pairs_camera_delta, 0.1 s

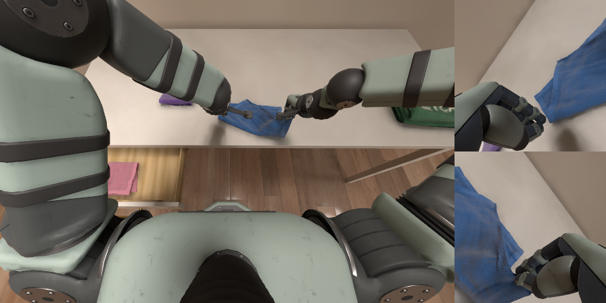R 210 -126 576, 0 41 91, 3 -91 41, 0, tips 12 34 104, 18 42 106, 2 39 105, -11 38 102. L -11 -135 579, -1 41 91, -5 91 -41, 0, tips 11 -35 102, 19 -41 105, 3 -41 105, -10 -42 102. Base. Head 0 66. Camera 1397, 0 -41 -91

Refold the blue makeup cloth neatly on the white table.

R: position x=+1 y=+1 z=+1 thumb thumb_x=+5 thumb_y=+31 thumb_z=-18 index index_x=-3 index_y=-21 index_z=-11 middle middle_x=+3 middle_y=-10 middle_z=-5 ring ring_x=+0 ring_y=+0 ring_z=+0 | L: position x=+0 y=-3 z=+2 thumb thumb_x=+0 thumb_y=+2 thumb_z=+1 index index_x=-1 index_y=+1 index_z=+0 middle middle_x=+0 middle_y=+0 middle_z=+0 ring ring_x=+0 ring_y=-1 ring_z=+0 | base forward=+0 left=+0 turn_left=+0.0
